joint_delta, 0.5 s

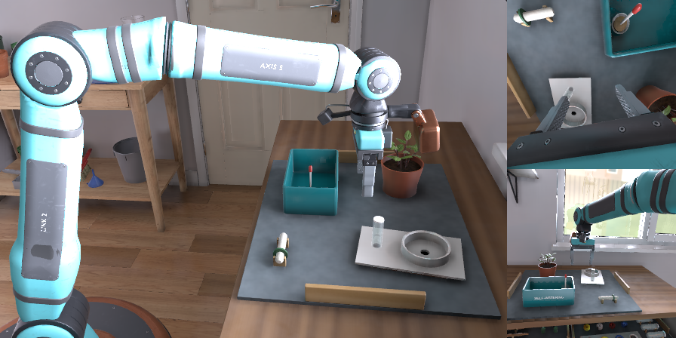R joints -28 10 92 0 78 13, 677 333 139, 0 0 -100, -26 97 0, 85. Camera 779 -526 633, -33 81 -48, 94 35 -6

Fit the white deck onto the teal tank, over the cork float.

R571586436500479429525
